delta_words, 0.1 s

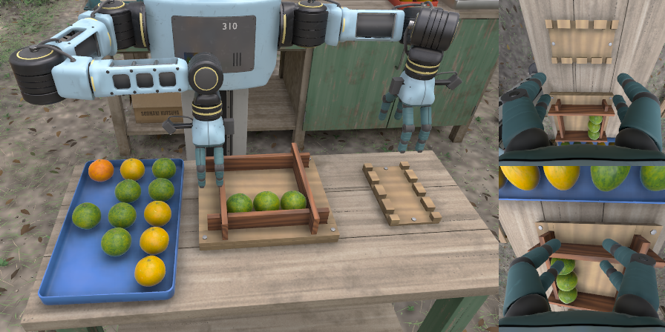R -68 583 664, 2 99 -17, -10 17 98, 57, tips 19 -37 131, 19 37 131, -19 36 131, -19 -37 131. L 339 492 711, 0 100 0, 10 0 -99, 100, tips 19 58 131, 19 -58 131, -19 -58 131, -19 58 131. Base. Camera 692, 2 65 76, 100 -3 0

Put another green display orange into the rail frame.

R left 74 down 10 away 11 tipaway 6 tipleft 1 open 1t500500500i500501500m500501500r500500500 L right 0 tipaway 0 close 1t500499500i500500500m500500500r500500500 B500500500
